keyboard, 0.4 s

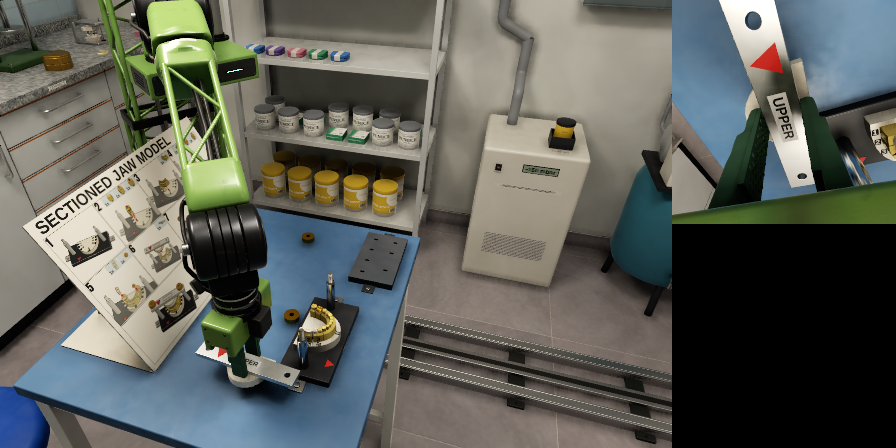R -142 609 490, 0 100 0, 37 0 93, 29. Base. Camera 1513, 0 57 82, 100 1 0

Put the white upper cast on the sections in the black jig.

> d5 r52 w5 q11 x29
